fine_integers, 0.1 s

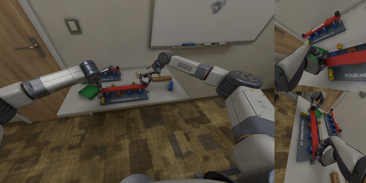R 647 -156 93, 0 0 -100, 50 86 0, 19, tips 16 30 124, 24 64 125, 5 64 125, -10 42 56, -22 42 51. L 648 160 92, 0 0 -100, -94 -34 0, 19, tips 16 -29 124, 24 -63 125, 6 -64 125, -10 -43 56, -22 -41 51. Base. Head -9 44. Camera 131 -14 517, 72 -12 -69, -16 -99 0
64743,-15557,9253,8202,30306,-36,1908,1608,2956,12397,2419,6366,12533,542,6361,12453,-1046,4195,5603,-2193,4204,5080,64762,16019,9223,-25692,18069,-66,1886,1588,-2928,12416,2388,-6263,12537,568,-6366,12478,-999,-4304,5591,-2169,-4147,5109,0,0,0,-1603,7608

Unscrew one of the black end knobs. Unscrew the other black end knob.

64843,-15571,9253,1448,31359,-29,426,1567,4860,11794,2217,5356,12227,641,5673,12155,-1069,4218,5580,-2128,4134,5090,64779,16121,9323,-28986,12076,-62,384,1688,-4428,12016,2288,-5463,12337,568,-5666,12278,-1010,-4337,5569,-2097,-4061,5183,-1,-5,-1,-1603,7608
